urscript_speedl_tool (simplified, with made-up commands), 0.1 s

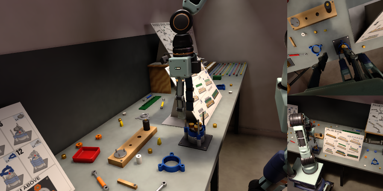R 115 263 599, 0 100 0, 54 0 84, 63. Base. Camera 411, -4 31 95, 99 12 0

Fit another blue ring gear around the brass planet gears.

speedl(in_tool([-0.002, -0.227, 0.093, -0.02, 0.00, 0.23]), a=5)
rq_move(125)
set_base([0.000, 0.000, 0.00])
